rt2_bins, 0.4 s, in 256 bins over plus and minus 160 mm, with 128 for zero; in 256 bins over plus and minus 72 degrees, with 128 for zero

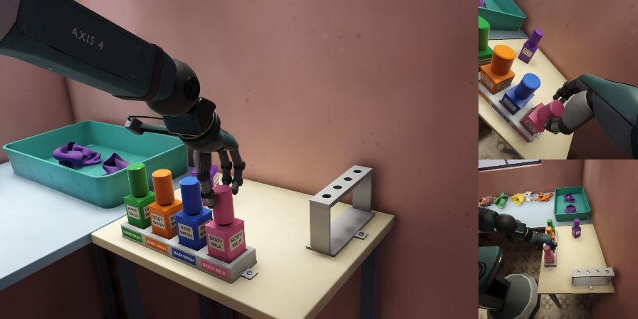R 510 81 949, 0 0 -100, 99 15 0, 44, tips 15 17 124, 24 76 125, 7 76 125. Base. Camera 7 -395 1269, 71 61 -35, 63 -78 -7

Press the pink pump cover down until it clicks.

0 128 128 127 128 128 128 163 128 132 128 127 124 128 128 124 128 128 128 128
